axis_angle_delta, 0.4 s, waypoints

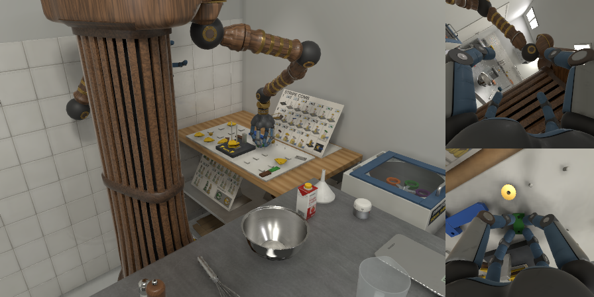R 571 -260 892, 0 0 -100, -100 -3 0, 30, tips 0 -27 179, 22 0 180, 0 22 181, -28 -1 179. L 258 92 1388, -25 -92 30, 38 19 90, 138, tips 0 79 179, 78 0 179, 0 -79 179, -78 0 179. Base. Camera -1033 -996 1714, 76 48 -44, 52 -85 -2

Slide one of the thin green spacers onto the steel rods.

right position: 0.0 0.1 -0.2; rotation: 0.82 -0.53 0.21 0.2; gripper: 0.9; thumb: 0.0 1.1 -0.4; index: -1.5 -0.1 -0.9; middle: 0.0 -1.5 -0.9; ring: 1.4 0.1 -0.6
left position: 0.0 0.0 0.0; gripper: 13.8; thumb: 0.0 0.0 0.0; index: 0.0 0.0 0.0; middle: 0.0 0.0 0.0; ring: 0.0 0.0 0.0
base: 0.0 0.0 0.0
